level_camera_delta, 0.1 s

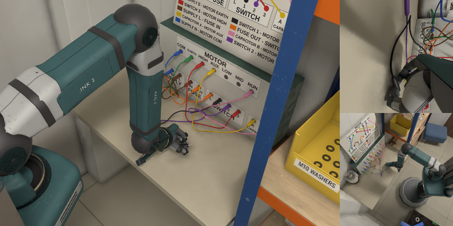R 71 915 788, 69 72 1, -2 0 100, 1, tips 17 35 106, 19 56 107, 7 45 63. Base. Camera 1717, 1 70 72, 100 -1 0

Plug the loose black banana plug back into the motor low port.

R500502499500500500499t501506498i501495498m500500500 B500500500
